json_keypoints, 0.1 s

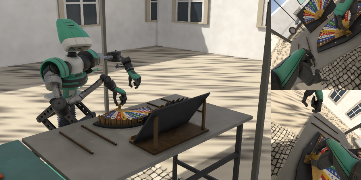R 469 -50 82, 0 1 -100, 56 83 1, 21, tips 15 29 125, 24 64 126, 6 65 125, -9 40 66, -22 39 60. L 456 202 120, 0 0 -100, -91 41 0, 17, tips 17 -24 107, 17 -69 108, 7 -43 74, -10 -40 66, -21 -39 60. Base. Camera 1425 -1797 757, -41 87 -28, 90 43 -1
{"right": {"points": [468.3, -50.8, 202.3, 457.2, -66.9, 82.1, 480.0, -33.3, 82.4], "thumb": [15.1, 28.7, 124.5], "index": [23.8, 63.6, 125.7], "middle": [6.4, 65.2, 125.3], "ring": [-9.4, 40.1, 66.0], "little": [-21.5, 38.8, 60.1]}, "left": {"points": [455.6, 201.7, 240.3, 439.2, 209.4, 120.2, 473.1, 194.2, 120.3], "thumb": [16.7, -24.4, 106.5], "index": [17.1, -69.5, 107.9], "middle": [6.7, -43.4, 73.9], "ring": [-9.5, -39.7, 65.8], "little": [-21.2, -39.0, 59.8]}, "base": [0.0, 0.0, 0.000]}

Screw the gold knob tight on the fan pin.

{"right": {"points": [468.3, -50.9, 202.4, 459.2, -64.1, 82.3, 478.0, -36.3, 82.5], "thumb": [15.2, 35.7, 122.5], "index": [22.8, 59.6, 124.7], "middle": [6.4, 62.2, 124.3], "ring": [-10.4, 40.1, 65.0], "little": [-21.5, 38.8, 59.1]}, "left": {"points": [455.6, 201.6, 240.3, 439.2, 209.3, 120.2, 473.1, 194.1, 120.4], "middle": [6.7, -43.4, 74.0], "little": [-21.1, -39.0, 59.9]}}
